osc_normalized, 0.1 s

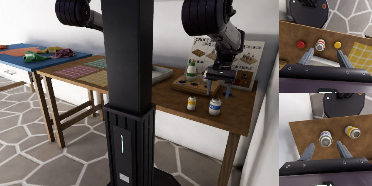R 198 -256 898, 0 0 -100, 5 100 0, 66. L 200 242 947, 0 0 -100, -5 100 0, 70. Base. Camera -606 -332 1232, 79 46 -41, 51 -86 -1

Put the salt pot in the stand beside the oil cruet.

[0.001, 0.000, -0.045, 0.000, 0.000, 0.000, -0.20, 0.000, 0.000, 0.000, 0.000, 0.000, 0.000, -0.27, 0.000, 0.000, 0.000]
